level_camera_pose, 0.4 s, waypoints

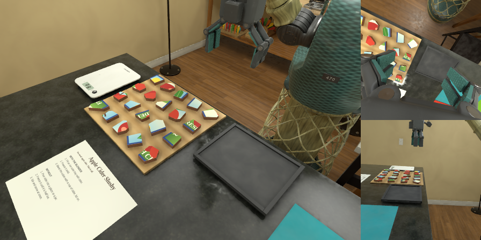R 131 254 508, 0 100 0, 77 0 -63, 112. Camera 505, 0 68 73, 100 0 0
R533563377500600500577500437112

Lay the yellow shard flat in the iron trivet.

R510577405499600499569500428112
